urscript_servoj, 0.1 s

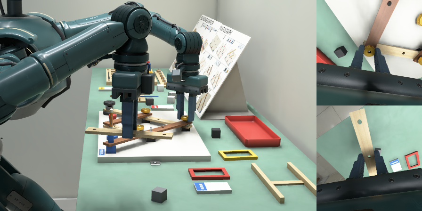R joints 107 91 -82 120 -77 113 -133, 307 -412 139, -1 -1 -100, 25 97 -1, 24. L joints 105 16 -106 84 106 -80 113, 488 34 42, 0 0 -100, -75 66 0, 25. Torso joints 243. Base. Camera 260 -1401 442, 10 96 -25, 100 -10 2
servoj([1.8760, 1.5842, -1.4291, 2.0956, -1.3417, 1.9672, -2.3293]) # right
rq_move(198) # right
servoj([1.8308, 0.2760, -1.8447, 1.4668, 1.8444, -1.3999, 1.9806]) # left
rq_move(198) # left
set_torso([0.243])
set_base([0.000, 0.000, 0.0000])

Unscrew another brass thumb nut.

servoj([1.8766, 1.5827, -1.4288, 2.0943, -1.3413, 1.9681, -2.3290]) # right
rq_move(212) # right
servoj([1.8630, 0.2657, -1.8925, 1.4682, 1.8807, -1.3656, 2.4858]) # left
rq_move(208) # left
set_base([0.000, 0.000, 0.0002])
